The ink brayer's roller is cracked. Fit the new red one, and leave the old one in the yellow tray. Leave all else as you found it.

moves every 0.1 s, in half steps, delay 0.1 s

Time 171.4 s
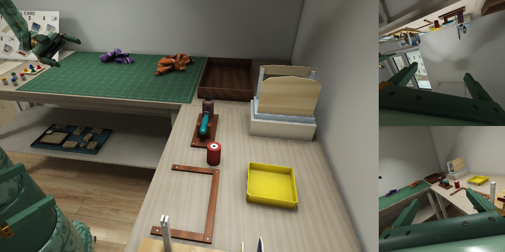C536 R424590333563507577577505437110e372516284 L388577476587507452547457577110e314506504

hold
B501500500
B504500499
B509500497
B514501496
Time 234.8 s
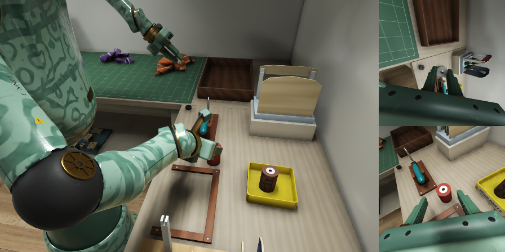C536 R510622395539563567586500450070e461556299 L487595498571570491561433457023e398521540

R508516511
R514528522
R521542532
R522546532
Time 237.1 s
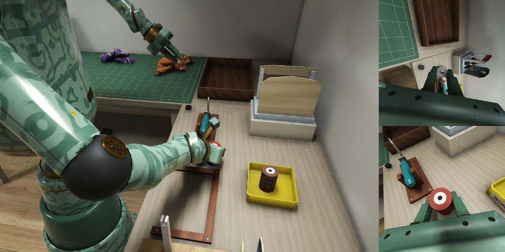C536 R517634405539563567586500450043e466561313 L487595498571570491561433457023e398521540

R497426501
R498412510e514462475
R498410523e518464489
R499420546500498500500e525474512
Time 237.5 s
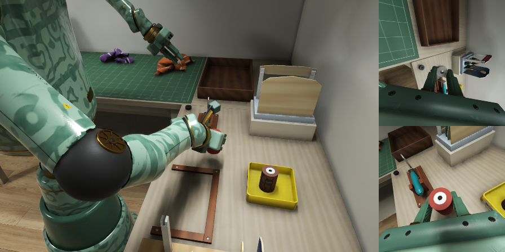C536 R516618406539563567586500450043e469553308 L487595498571570491561433457023e398521540

R499438568e529486538
R500456586500498500500e529500560
R497472596500496500500e527506574
R496482598e524510582
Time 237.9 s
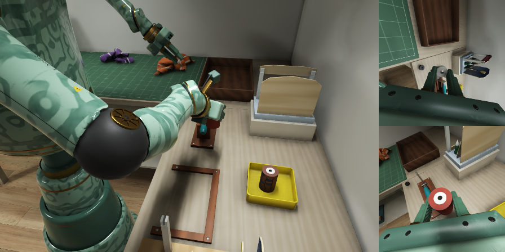C536 R516606422538563568587500451043e475552320 L487595498571570491561433457023e398521540

R496484598500498500500e519508586
R497484600500498500500
R497484600501498498500
R497488596501498498500
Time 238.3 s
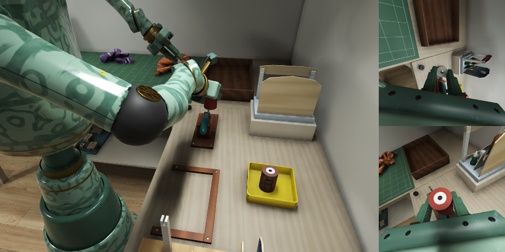C536 R516603444536563568588500453043e479553340 L487595498571570491561433457023e398521540

R496492589500498500500
R497504567500498500500
R498516543
R500520520
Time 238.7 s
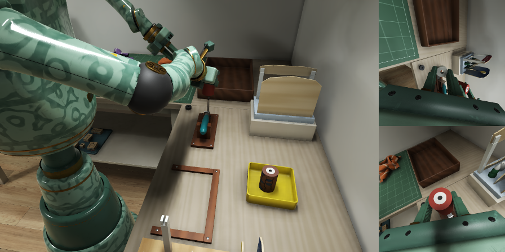C536 R515603461535563569589500454043e478552356 L487595498571570491561433457023e398521540

R500516504
R499508497
R499502497
hold
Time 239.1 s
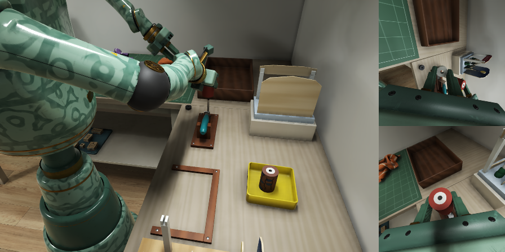C536 R515606463536563569589500454043e477553357 L487595498571570491561433457023e398521540

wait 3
R500502500
R503504499
R501506498
R501508498
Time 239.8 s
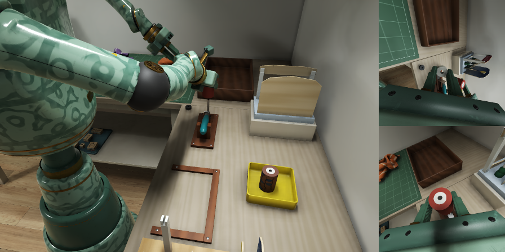C536 R515607463536563569589500454043e477553357 L487595498571570491561433457023e398521540

R498508499
R498508499
R498508499
R500508500
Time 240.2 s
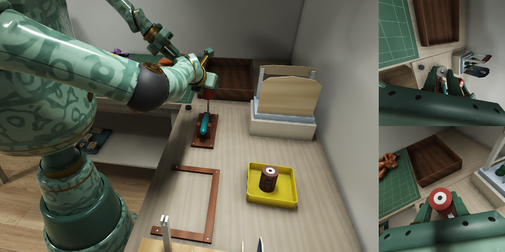C536 R515609463536563569589500454043e476554358 L487595498571570491561433457023e398521540

hold
hold
R498498499
hold
hold
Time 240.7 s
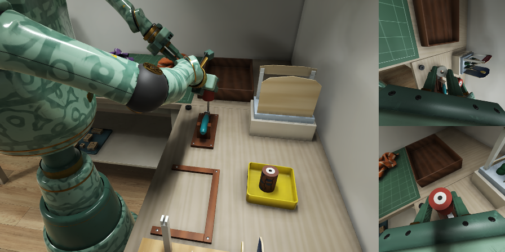C536 R515610463536563569589500454043e476554358 L487595498571570491561433457023e398521540

R500506500
R500516500
R498532499
R498546499
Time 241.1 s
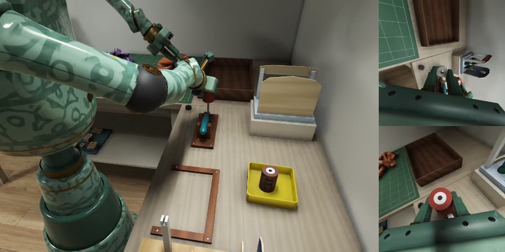C536 R515614463535563569589500454043e475556359 L487595498571570491561433457023e398521540

R500556500
R500558500
R499548497
R499534497
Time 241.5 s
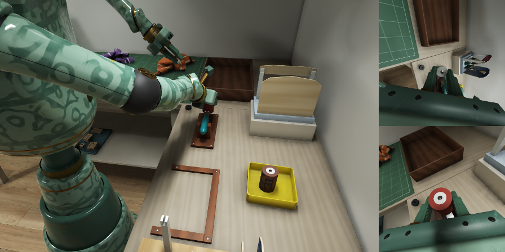C536 R515626463535563569589500454043e471560364 L487595498571570491561433457023e398521540

R499522497
R498512499500500500500
hold
hold
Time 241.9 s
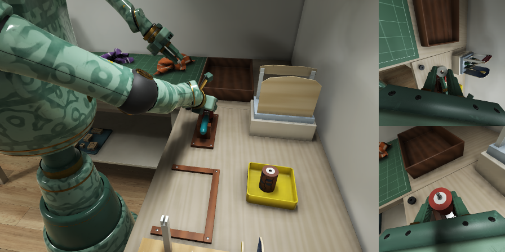C536 R515629463535563569589500455043e470560366 L487595498571570491561433457023e398521540

hold
R500500500500500500527
hold
hold
hold
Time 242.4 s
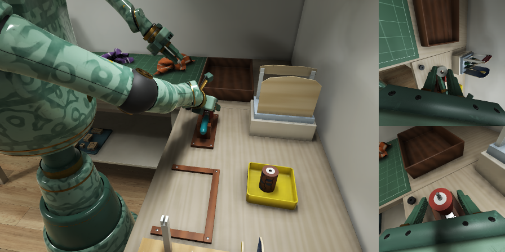C536 R515629463535563569589500455070e470560366 L487595498571570491561433457023e398521540

R496492494
R493482488e504510469
R486466474e508512444 L503500495501500503500
R479448459e515506421 L509504486501500507500
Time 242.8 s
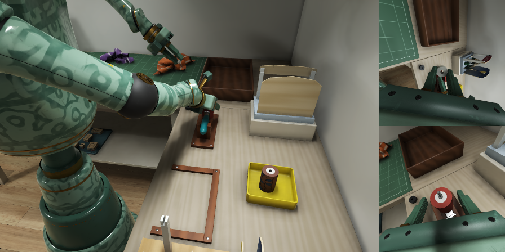C536 R514625460535563569589500454070e471562359 L487595497570570491561434457023e399521540

R473438445e514502409 L519508474502500519500
R470436437e508498407 L528514458504500529500
R465442433500500500540 L534516450504500533500
R462450429 L536518446505500536500
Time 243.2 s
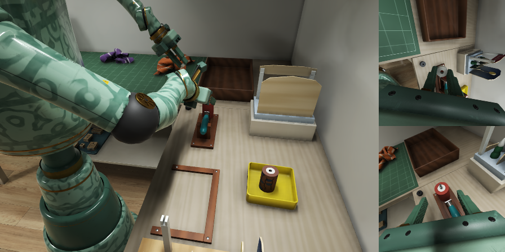C536 R507612447536563569589500454082e473562339 L493599489556582493572447456023e415520537

R459454426 L534516445505500537500e616472450
R458456425 L532516445505500537500
R460456424 L533514447505500537500
R460456424 L533514447505500537500
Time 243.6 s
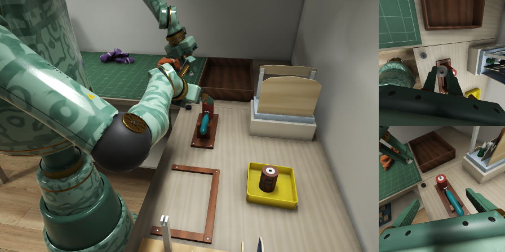C536 R499602430536563569589499454110e471559321 L501602478531595496584471454023e439515525

R459458426499502502500 L534514445505500536500
R459460428 L535516444504500533500
R464466439 L534520445502500529500
R476476458 L532528451501500521500
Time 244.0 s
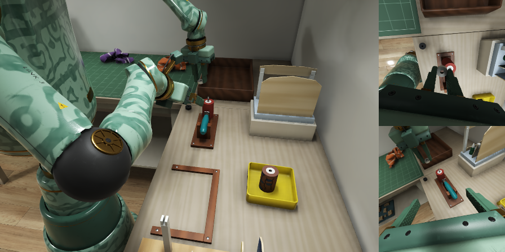C536 R491593415537563568588500453110e466553305 L509606466505600499588495453023e457517506

R486488478 L526530463501500512500
R494496493 L517526477
L510516489
hold
